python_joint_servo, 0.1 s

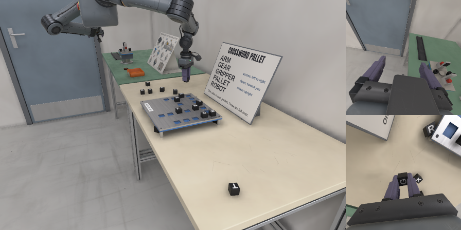R joints 75 45 -100 103 -71 -16 21, 430 -229 932, 1 0 -100, -81 -59 -1, 24. L joints -66 -9 44 143 36 -49 36, 0 636 1108, 0 91 -42, 100 0 0, 94. Torso joints 542. Base. Camera -100 -1391 1324, 32 84 -45, 93 -36 -2
right.servo_j([1.302, 0.780, -1.748, 1.799, -1.244, -0.275, 0.362])
right.gripper.move(0.024)
left.servo_j([-1.158, -0.154, 0.774, 2.503, 0.635, -0.859, 0.630])
left.gripper.move(0.094)
torso.move(0.542)
base.move(0.000, 0.000, 0.000)

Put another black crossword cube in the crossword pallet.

right.servo_j([1.287, 0.936, -1.740, 1.858, -1.234, -0.273, 0.496])
right.gripper.move(0.015)
left.servo_j([-1.151, -0.155, 0.771, 2.500, 0.642, -0.856, 0.620])
torso.move(0.544)
